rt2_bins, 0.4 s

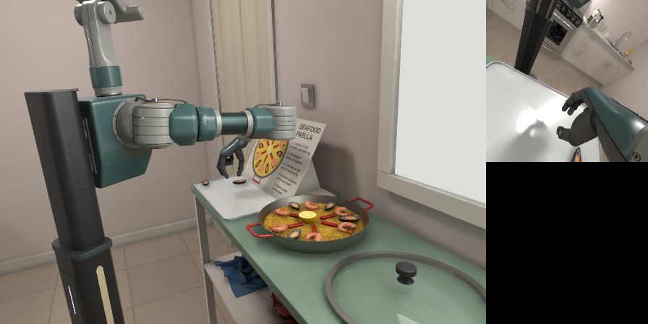R 483 -32 83, -1 0 -100, -76 64 1, 31, tips 15 24 125, 24 69 125, 6 70 125, -10 40 66, -22 40 59. Base. Camera -451 -848 475, 75 61 -27, 61 -79 -7

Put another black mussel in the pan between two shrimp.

0 141 202 124 129 127 116 173 128 128 128 128 128 128 128 128 128 128 128 128 128 128 128 128 128 128
